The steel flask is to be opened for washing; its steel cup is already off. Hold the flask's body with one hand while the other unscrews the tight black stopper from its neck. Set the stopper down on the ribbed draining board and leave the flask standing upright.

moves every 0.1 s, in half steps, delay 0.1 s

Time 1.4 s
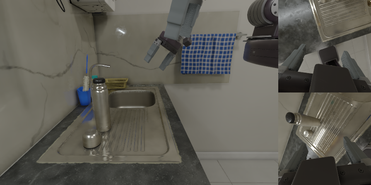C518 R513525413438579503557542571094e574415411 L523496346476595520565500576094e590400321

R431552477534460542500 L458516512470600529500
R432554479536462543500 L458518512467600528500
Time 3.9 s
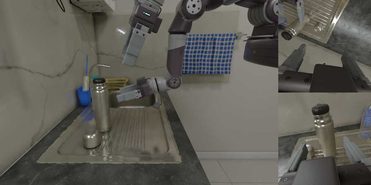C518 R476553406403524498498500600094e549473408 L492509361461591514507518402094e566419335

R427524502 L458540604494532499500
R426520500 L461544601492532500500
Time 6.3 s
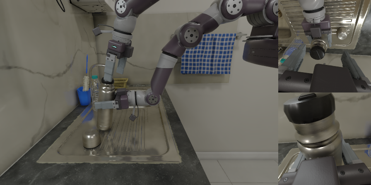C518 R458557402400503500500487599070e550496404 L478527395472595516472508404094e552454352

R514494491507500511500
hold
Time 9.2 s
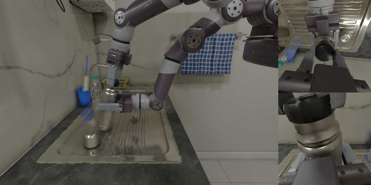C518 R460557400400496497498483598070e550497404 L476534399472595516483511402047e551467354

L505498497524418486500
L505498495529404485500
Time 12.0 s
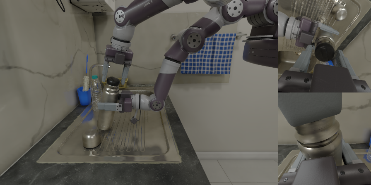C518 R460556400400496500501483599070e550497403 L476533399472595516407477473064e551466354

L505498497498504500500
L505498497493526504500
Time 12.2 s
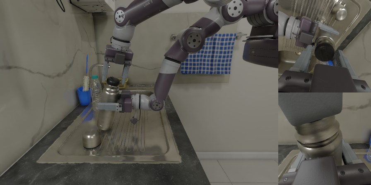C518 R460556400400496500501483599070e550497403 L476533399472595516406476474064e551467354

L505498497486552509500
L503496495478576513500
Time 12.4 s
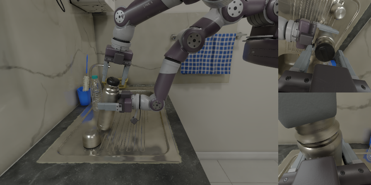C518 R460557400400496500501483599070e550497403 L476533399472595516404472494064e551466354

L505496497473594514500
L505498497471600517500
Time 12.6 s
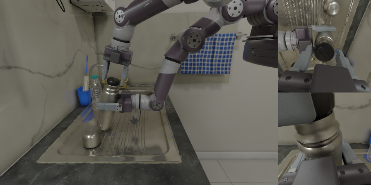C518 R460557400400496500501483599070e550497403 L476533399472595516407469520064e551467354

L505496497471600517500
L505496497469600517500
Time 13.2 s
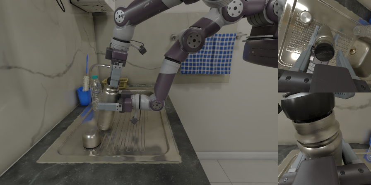C518 R460557400400496500501483599070e550497403 L476533399472595516501483599064e551467354

L505498497469602517500
L505496497471602517500
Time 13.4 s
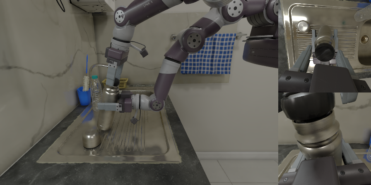C518 R460557400400496500501483599070e550497403 L476533399472595516539496592064e551467354

L505498497471600517500
L505498497469600517500
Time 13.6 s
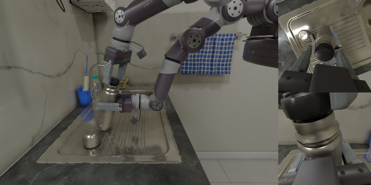C518 R460557400400496500501483599070e550497403 L476533399472595516570509571064e551466354

L505496497469602517500
L505496497469602517500
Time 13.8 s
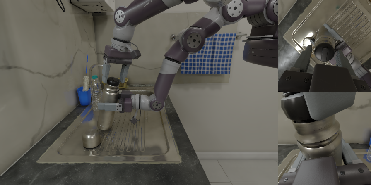C518 R460557400400496500501483599070e550497403 L476533399472595516590521537064e551467354

L505498497469600517500
L505498497471600517500
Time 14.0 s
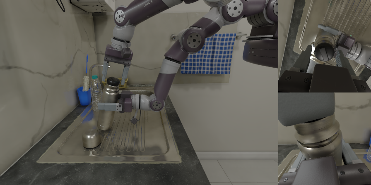C518 R460557400400496500501483599070e550497403 L476533399472595516596527508064e551467354

L505498497471602517500
L503496497469602517500
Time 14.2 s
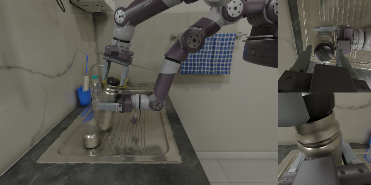C518 R460557400400496500501483599070e550497403 L476533399472595516585532459064e551466354

L503496497469600517500
L505498497471600517500
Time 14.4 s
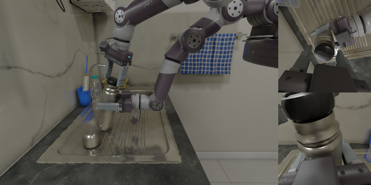C518 R460557400400496500501483599070e550497403 L476533399472595516561530427064e551467354

L505498497471598517500
L505498497474584514500
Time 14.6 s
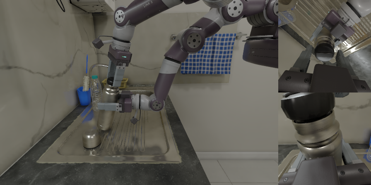C518 R460557400400496500501483599070e550497403 L476533399472595516536526410064e551467354

L505498497482564510500
L503498497491536506500
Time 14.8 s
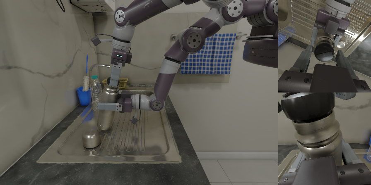C518 R460557400400496500501483599070e550497403 L476533399472595516502517401064e551467354

L503496497497512503500
hold
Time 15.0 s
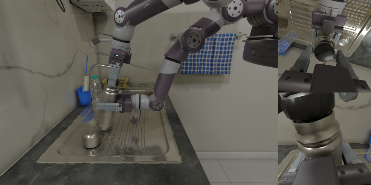C518 R460557400400496500501483599070e550497403 L476533399472595516496515401064e551467354

hold
hold
hold
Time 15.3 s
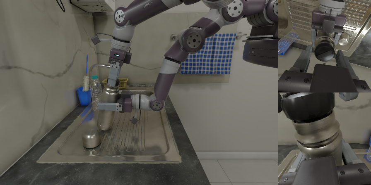C518 R460557400400496500501483599070e550497403 L476533399472595516496515401064e551467354

L505498495
L505496495
hold
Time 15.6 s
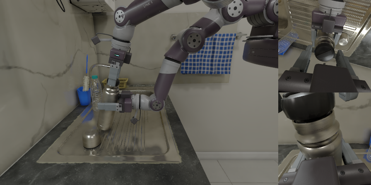C518 R460557400400496500501483599070e550497403 L476533399472595516496515401064e551467354

hold
hold
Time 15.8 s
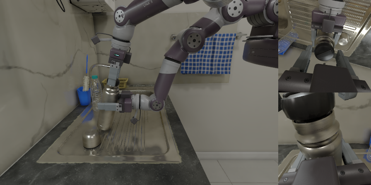C518 R460557400400496500501483599070e550497403 L476533399472595516496515401064e551467354

L505498497500500500460
L505498497500500500460
L505498497500500500460
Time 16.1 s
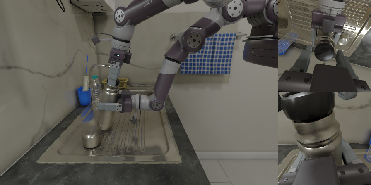C518 R460557400400496500501483599070e550497403 L476533399472595516496515401049e551467354

L505498497500500500490
L505498497504488499490
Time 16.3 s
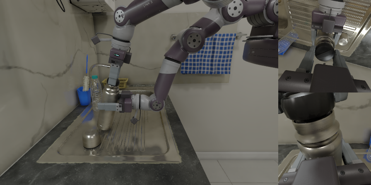C518 R460557400400496500501483599070e550497403 L476533399472595516496515401048e551467354

L505498495511464493490
L505496495520436489500
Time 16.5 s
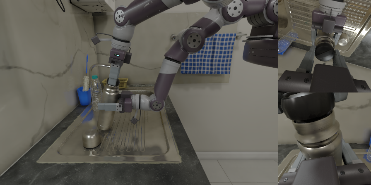C518 R460557400400496500501483599070e550497403 L476533399472595516500517401047e551467354

L505496497526414486500
L505496497529400483500
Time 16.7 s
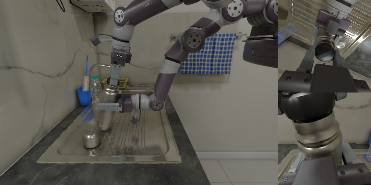C518 R460556400400496500501483599070e550497403 L476533399472595516532525409047e551467354

L505498497531396483500
L505498497531396483500
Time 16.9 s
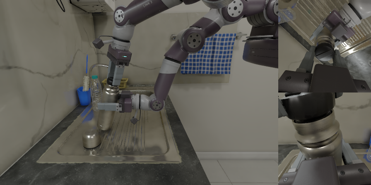C518 R460557400400496500501483599070e550497403 L476532399472595516565531431047e551467354

L505496497531396483500
L505496497531394483500
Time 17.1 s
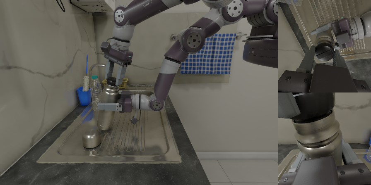C518 R460557400400496500501483599070e550497403 L476532399472595516588532465047e551467354

L505498495531396483500
L505498495529396483500
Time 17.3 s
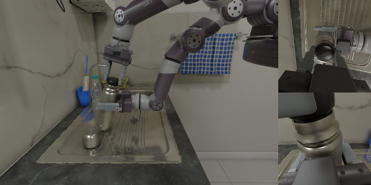C518 R460557400400496500501483599070e550497403 L476532399472595516596529496047e551467354

L505496497529396483500
L507496496531396483500
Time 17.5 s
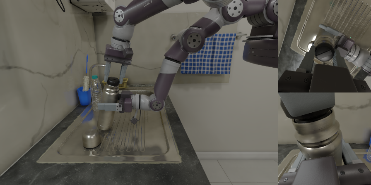C518 R460557400400496500501484599070e550497403 L476532399472595516587518546047e551467354

L507498494531394483500
L505498495531394483500
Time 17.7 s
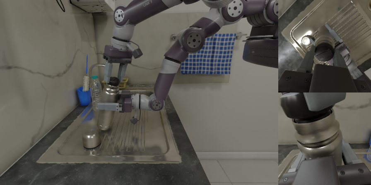C518 R460557400400496500501483599070e550497403 L476532399472595516563505577047e551466354

L505496495529396483500
L505496497529396483500
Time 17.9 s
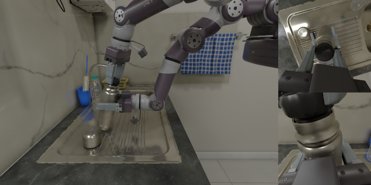C518 R460557400400496500501483599070e550497403 L476532399472595516528492596047e551466354

L507498496531396483500
L507498494531396483500
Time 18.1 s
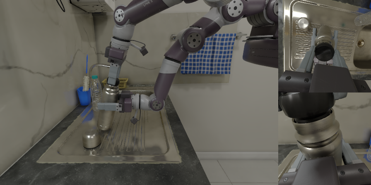C518 R460557400400496500501484599070e550497403 L476532399472595516488480597047e551466354

L505496495531396483500
L505496495529398483500
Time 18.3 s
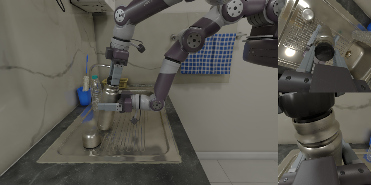C518 R460557400400496500501483599070e550497403 L476532399472595516451471582047e551466354

L505498497529402483500
L505498497524416486500
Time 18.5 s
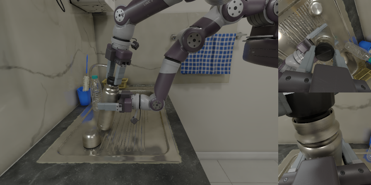C518 R460557400400496500501483599070e550497403 L476532399472595516422467554047e551466354

L505498497518436490500
L505498497513458493525
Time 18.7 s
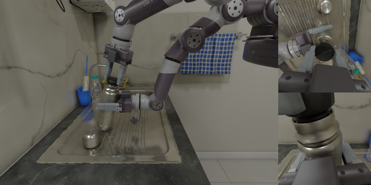C518 R460557400400496500501483599070e550497403 L476532399472595516409469526047e551466354

hold
Le500494498
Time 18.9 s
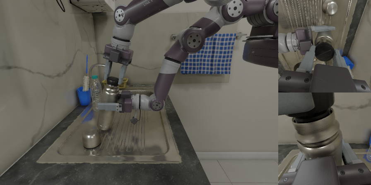C518 R460557400400496500501483599070e550497403 L476532399472595516405470513068e551466354

L505496497
L505498497497516505500
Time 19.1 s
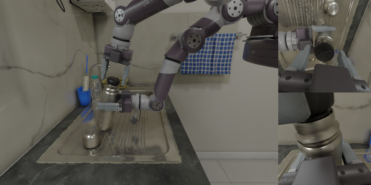C518 R460557400400496500501483599070e550497403 L476532399472595516406470513072e551465354

L503498497490542510500
L505496497482566520500
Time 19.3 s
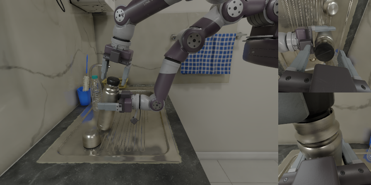C518 R460557400400496500501483599070e550497403 L476532399471594517408468522072e551463354

L505494497476586528500
L505492497473594535500
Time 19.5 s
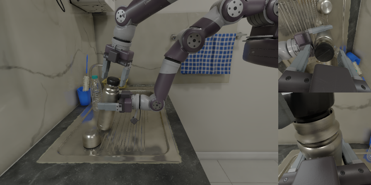C518 R460557400400496500501483599070e550497403 L476532399469593518416464541072e552460354

L505492497472594541500
L505492497470592548500
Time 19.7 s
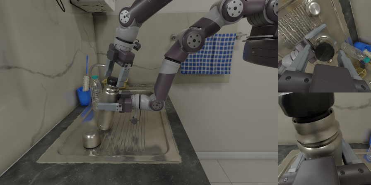C518 R460557400400496500501483599070e550497403 L476532399464591520442461571072e553454353

L503496497469586554500
L502496498474570549500
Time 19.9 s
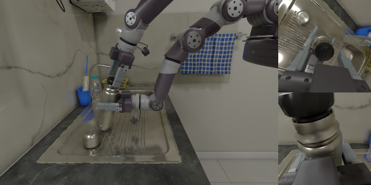C518 R460557400400496500501483599070e550497403 L476531398455586525478462590072e555449352

L502496498482546539500
L500498500488528529500
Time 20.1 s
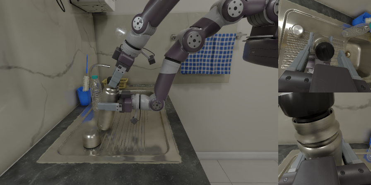C518 R460557400400496500501483599070e550497403 L476531398447579530510471595072e556446351

L503500503492522527500
L503500503492522528500
